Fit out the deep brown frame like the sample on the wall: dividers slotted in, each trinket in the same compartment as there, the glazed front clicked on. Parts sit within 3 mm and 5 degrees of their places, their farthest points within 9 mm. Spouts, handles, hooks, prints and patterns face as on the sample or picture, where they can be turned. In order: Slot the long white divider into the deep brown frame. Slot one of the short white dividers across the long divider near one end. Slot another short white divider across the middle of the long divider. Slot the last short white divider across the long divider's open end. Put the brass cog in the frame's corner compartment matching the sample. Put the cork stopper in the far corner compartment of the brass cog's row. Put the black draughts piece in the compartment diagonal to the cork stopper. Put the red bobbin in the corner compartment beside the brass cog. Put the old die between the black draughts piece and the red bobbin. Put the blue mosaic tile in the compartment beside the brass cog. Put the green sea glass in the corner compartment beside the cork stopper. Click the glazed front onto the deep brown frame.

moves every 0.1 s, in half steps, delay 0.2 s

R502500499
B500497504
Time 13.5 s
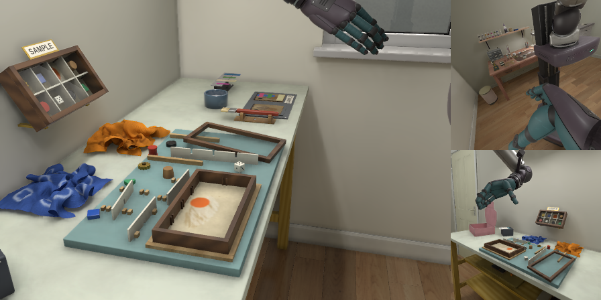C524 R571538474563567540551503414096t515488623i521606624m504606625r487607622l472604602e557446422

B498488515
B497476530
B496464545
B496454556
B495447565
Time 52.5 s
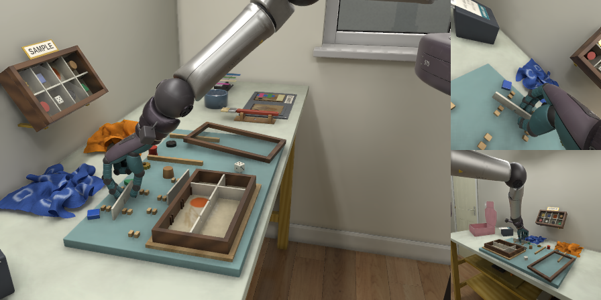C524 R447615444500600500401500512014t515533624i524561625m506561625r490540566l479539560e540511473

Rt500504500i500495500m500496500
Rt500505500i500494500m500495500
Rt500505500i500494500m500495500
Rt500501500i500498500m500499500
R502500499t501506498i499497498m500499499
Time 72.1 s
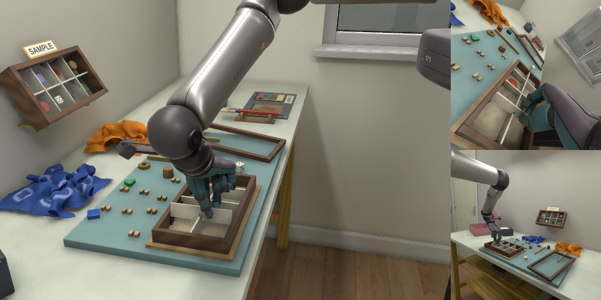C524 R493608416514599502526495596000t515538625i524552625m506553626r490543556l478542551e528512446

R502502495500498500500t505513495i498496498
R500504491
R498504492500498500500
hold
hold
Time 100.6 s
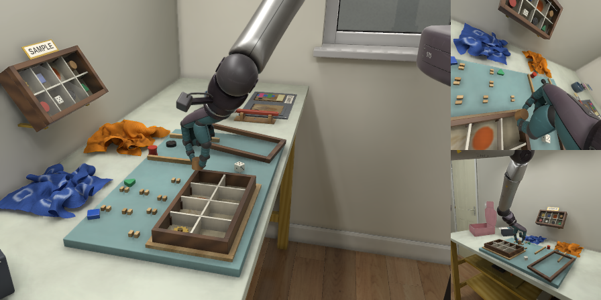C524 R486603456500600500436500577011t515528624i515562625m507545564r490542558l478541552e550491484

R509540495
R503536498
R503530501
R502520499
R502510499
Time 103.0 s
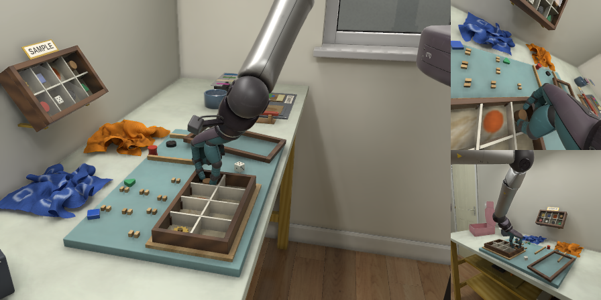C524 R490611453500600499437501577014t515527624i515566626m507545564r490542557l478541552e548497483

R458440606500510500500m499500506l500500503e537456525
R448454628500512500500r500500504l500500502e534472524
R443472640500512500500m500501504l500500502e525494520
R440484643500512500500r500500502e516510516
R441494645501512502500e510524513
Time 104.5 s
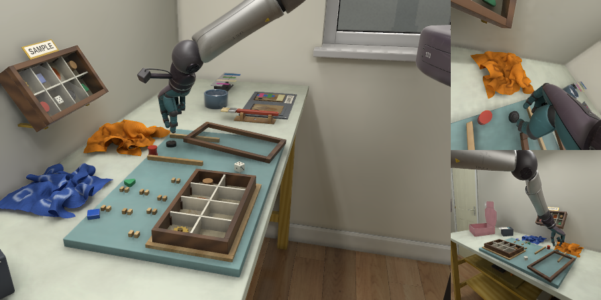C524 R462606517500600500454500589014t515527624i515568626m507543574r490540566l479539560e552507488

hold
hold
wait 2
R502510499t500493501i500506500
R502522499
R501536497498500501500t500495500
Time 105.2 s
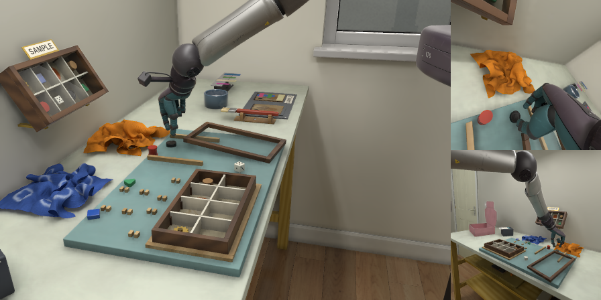C524 R462608517500600500454500589014t515527624i515568626m507543574r490540566l479539560e552507487

R501540497
R502536499
R502526499
R502514499
hold
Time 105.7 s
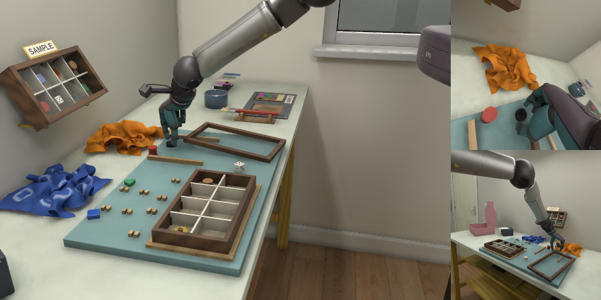C524 R462615517500600499454500589023t515521624i515573626m507543574r490540566l479539560e551513485

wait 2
Rt500505500i500494500
hold
Rt500505500i500494500
Rt500504500i500493500
Rt500504500i501493500
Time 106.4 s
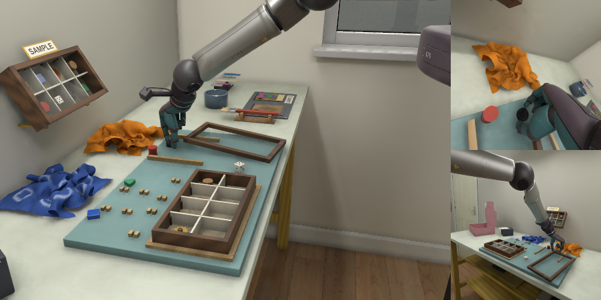C524 R462617517500600500454500589018t515524624i515570626m507543574r490540566l479539560e550515485

Rt500504500
Rt500503499i501494498
Rt500507498i501490497m500500497r500500497l500500498
R503496498i501491497l501500497
R502488499t501509498i501491498m500500497r500500497
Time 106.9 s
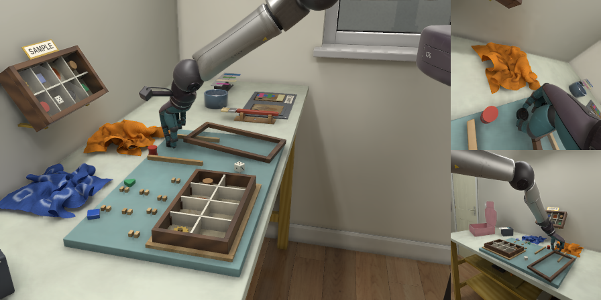C524 R462617517500600500454500589013t515527625i515566626m507543574r490540566l479539560e550515485

R502474499t501508498m500500497r500500497l501500497
R502460499m500500497r500500497
R511448482
R526438451500498500500m500500497r500501497l500501498
R540438416e524420523
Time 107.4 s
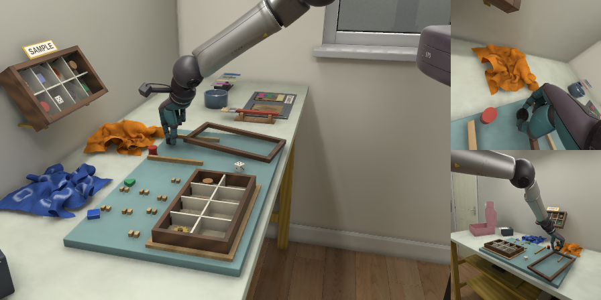C524 R462613517500600500454500589013t515527624i515565626m507544569r490540561l479539555e551512486

R554450387500496500500
R560464370499496498500m500501498r500501498l500501499
R565476365499496498500
R565484363499496498500e497458490
R565490363500496500500e493470488
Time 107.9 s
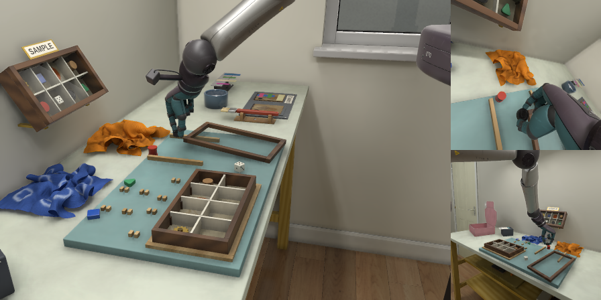C524 R470602499499600500452500588013t515527624i515565626m507544566r490541558l479540553e555496490

R564494361500496500500e487482484
R565496363500494500500e478490478
R565502363e471498473
R565508363499496498500e463508466
R563514366499496498500e458520462
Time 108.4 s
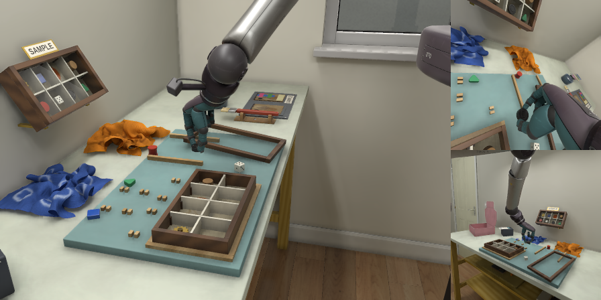C524 R485600469499600500449500586013t515527624i515565626m507545565r490542557l479541552e553489487

R559520376499496498500e455530456
R550528397500496500500e458538457
R539538421
R526542451500498500500
R514544476
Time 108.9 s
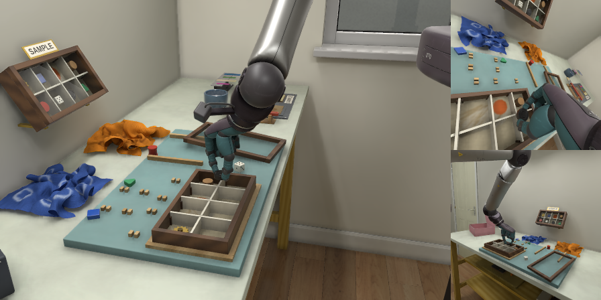C524 R498603441500600500447500585013t515527624i515565626m507545565r490542557l479541552e544493478

R505538493
R502532499
R502522499
hold
hold
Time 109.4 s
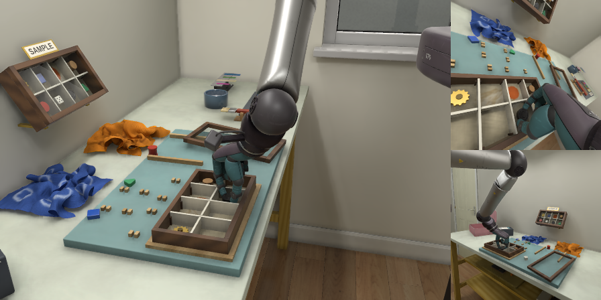C524 R501612435500600500446500584013t515527624i515565626m507545565r490542557l479541552e540500473

hold
R502498503
R500498504500498500500
hold
hold
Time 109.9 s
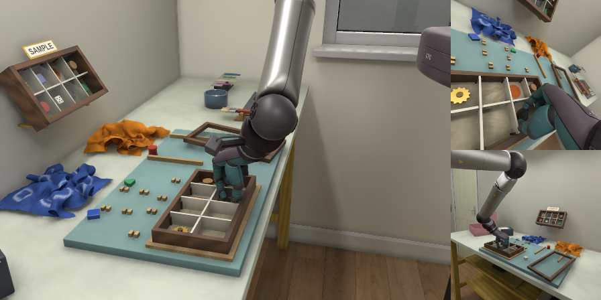C524 R501614434500600500446500584013t515527624i515565626m507545565r490542557l479541552e540502473

hold
Rt501506499i500494499r500501500
Rt500502500i500498500r500501500
Rt500499500i500501500r500499500
Rt500497500i501503500r500499500
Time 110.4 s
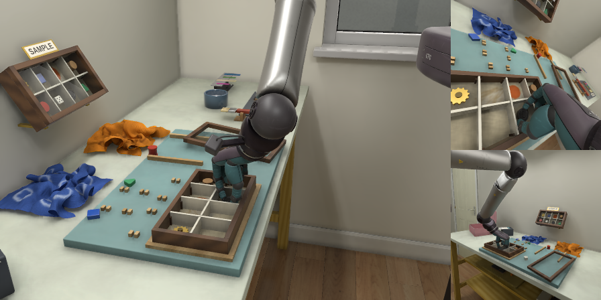C524 R501614435500600500445500584014t515527624i515565626m507545565r490542557l479541552e540501473

Rt500497500
Ri500502500
Rt500501500
hold
Ri500502500
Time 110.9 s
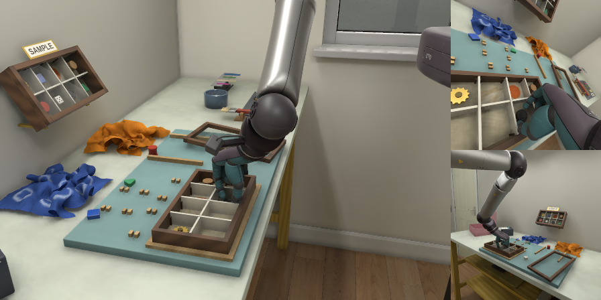C524 R501614435500600500445500584018t515523624i516567626m507545565r490541558l479541552e540501473

hold
Ri500503500
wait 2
Rt500498500i500505500
Ri500506500
Ri499506500
Ri499507500
hold
Ri500507501
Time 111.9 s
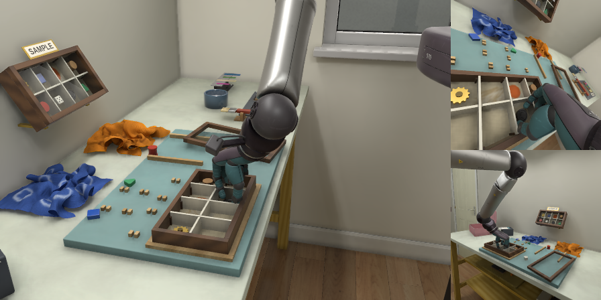C524 R502614435500600500445500584018t515524624i515569625m507545565r490541558l479541552e540501473

hold
Ri500507501
Rt499498500
hold
Rt499497500
Ri500507501
R499496503
R499488503t499496500i501507501
R499474503e508486510
R501454502
R491442517500498500500t500501500
R470432544500494500500m500500501
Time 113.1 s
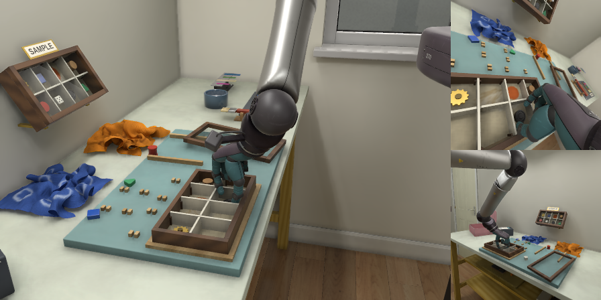C524 R501611435500600500445500584024t515521624i516575626m507545565r490541558l479541552e540500474

R445436579500492500500i499497499m500499505r500499502l500499503e543436540
R425450604500488500500i499495499m500499507r500499506l500499504e548448544
R417466617500488500500l500499502e543468540
R411478623500486500500m499500504r500500504l500500502e534484532
R410486626500486500500i500499500l500500502e529494527
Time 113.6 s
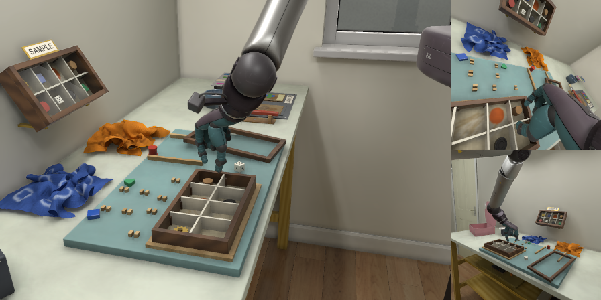C524 R491599449500600500441500581021t515522624i515573625m507543570r491540562l478540556e547488480

R411494628500488500500i500499500m500500502r500500502e518510520
R413498627501488502500l500500502e511522516
R412504625501488502500e500536509
R412512622501486502500e493550504
R416520616501488502500l501500501e486562496
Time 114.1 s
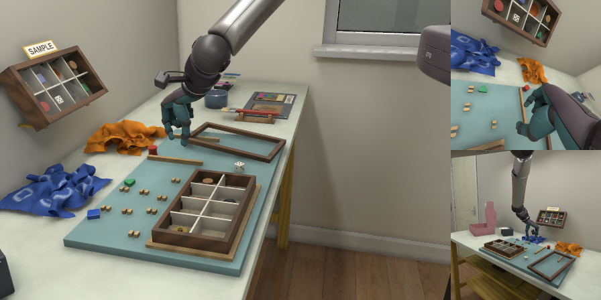C524 R470597477501600500433501574020t515522624i515572625m507543574r491540565l478539558e553488486

R428530600501488502500e482574492
R444540577501492502500
R466544549501494502500
R485540522
R496528505
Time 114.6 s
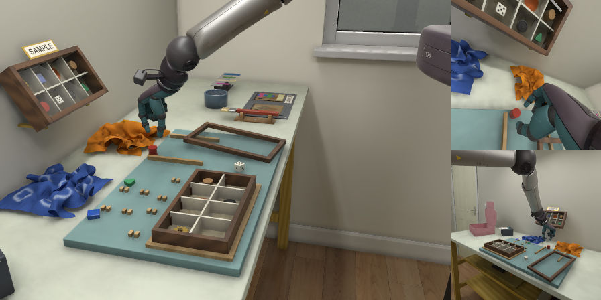C524 R453603500501600500427501568020t515522624i515571625m507543574r491540566l479539559e550501486

hold
hold
hold
hold
hold
hold
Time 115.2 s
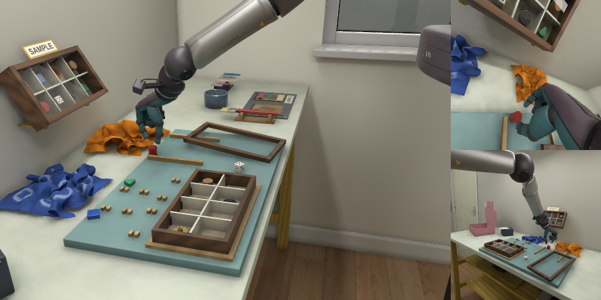C524 R452608502500600500426500568020t515522624i515571625m507543574r491540566l479539559e549507484

hold
R503508498
R503518498
R503530496498500501500
R503534496
R503530496
R503522498
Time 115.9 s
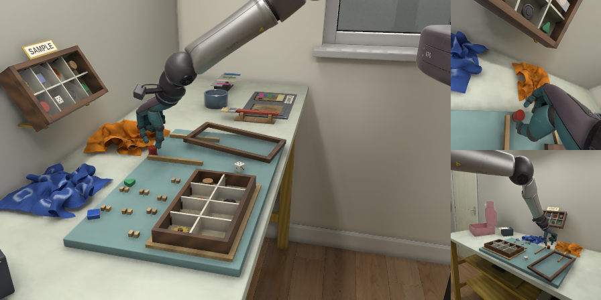C524 R452611502500600500426500568020t515522624i515571625m507543574r491540566l479539559e548510483

hold
hold
hold
Rt500504500i500495500
hold
Ri500495500
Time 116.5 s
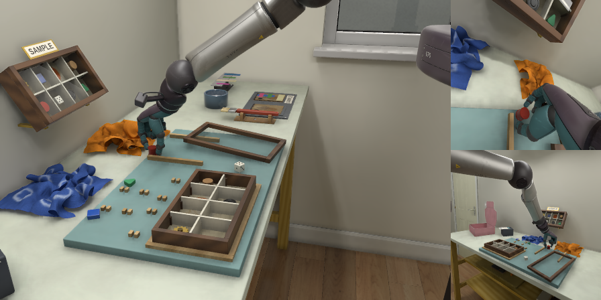C524 R452615501500600499426500568020t515522624i515571625m507543574r491540566l479539559e548513482

Rt500503500i500495500
Rt500503500i500495500
Rt500503500i501494500
Rt500503500i501494500
Rt500502500i500496499
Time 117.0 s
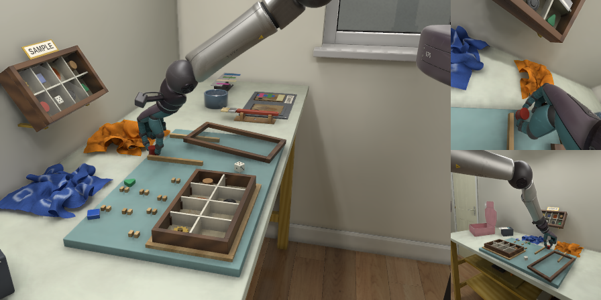C524 R452615501500600499426500568011t515527624i515564626m507543574r491540566l479539559e548513482

Rt500507498i500493497m500500498r500500498l500500498
Ri501494497m500500497r500500497
Rt500509498i501492498m500500497l500500497
R502492499m500500497r500500497
R502482499m500500497r500500497l500500498
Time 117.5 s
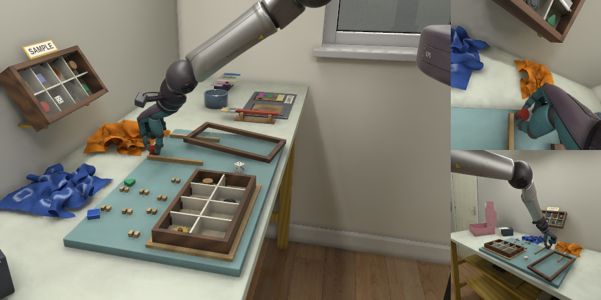C524 R452615501500600499426500568009t515528624i515561625m507544572r491540564l479540558e548513482

R502466499t501507499m500500497l500501498
R505454493m500500497r499501497l500501498
R516442463500502500500
R533438427500506500500m500500497l500501498
R548446393500508500500e507422505
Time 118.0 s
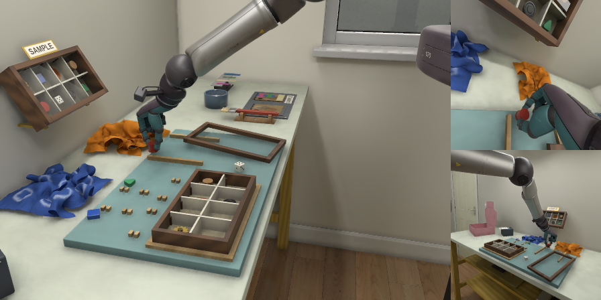C524 R452611501500600500426500568009t515528624i515561626m507544568r490540560l479540554e548509483

R557458372500510500500m500501498r500501499e500436496
R560472361500510500500e491448484
R563478358500510500500e485456477
R563486355499510498500e479468471
R564490357499510498500e474480466
